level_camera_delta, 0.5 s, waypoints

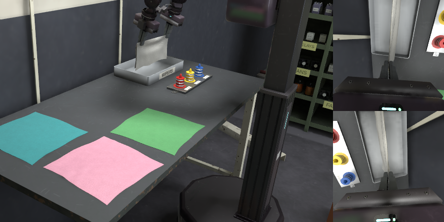R 37 479 1911, -22 97 13, -80 -25 54, 3. L -81 477 1734, -22 97 14, 80 26 -54, 3. Base. Camera 671, 3 43 90, 100 -8 0

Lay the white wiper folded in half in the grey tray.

R499500498500500500502 L499500498500500500502 B500483500
